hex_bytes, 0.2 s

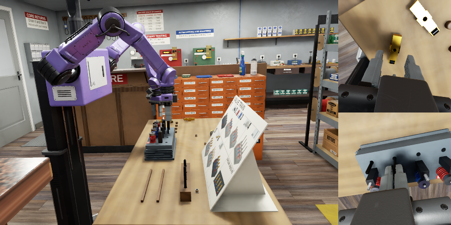R -19 314 1135, 0 100 0, -7 0 -100, 7. L -94 395 1533, 0 100 0, 77 0 -64, 42. Base. Camera 474, -1 25 97, 100 5 0

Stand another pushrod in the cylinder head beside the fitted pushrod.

8018028C4800800800FFF8008008008008008008D2800800800
